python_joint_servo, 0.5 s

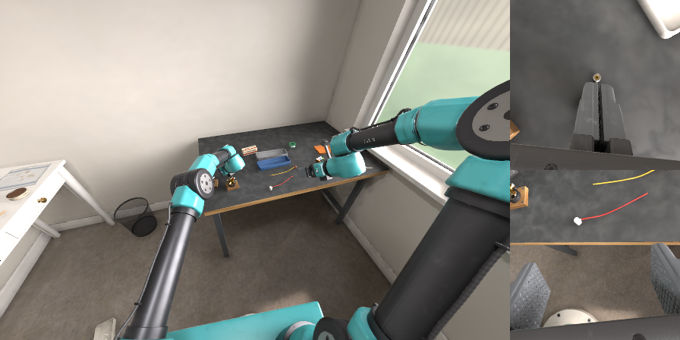R joints 12 16 114 51 14 99, 568 -345 241, 67 31 -68, 30 -94 -13, 94. L joints -13 79 40 108 -54 87, 876 61 22, 55 46 -70, 63 -78 -2, 1. Camera 53 -13 739, 74 -12 -66, -16 -99 0
right.servo_j([0.212, 0.279, 1.994, 0.892, 0.250, 1.735])
right.gripper.move(0.094)
left.servo_j([-0.221, 1.385, 0.701, 1.879, -0.945, 1.526])
left.gripper.move(0.001)

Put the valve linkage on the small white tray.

left.servo_j([-0.212, 1.352, 0.693, 1.918, -0.891, 1.436])
left.gripper.move(0.005)
